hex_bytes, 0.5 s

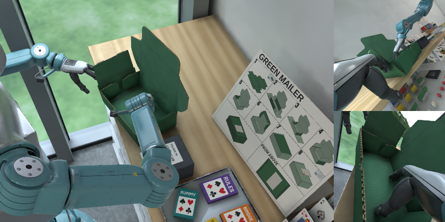R -82 1072 811, 1 100 2, 15 -2 99, 94, tips 16 -5 123, 21 103 125, 4 104 125. L -270 1052 937, 56 78 -26, -79 60 9, 72, tips 15 -2 124, 21 -87 126, 4 -92 125. Base. Camera 1908, 0 79 62, 100 1 0

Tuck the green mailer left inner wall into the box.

80080080080080080004B80080080080080080080080080082748176E71897ACCF6F58007AA801807853801800871804800800800
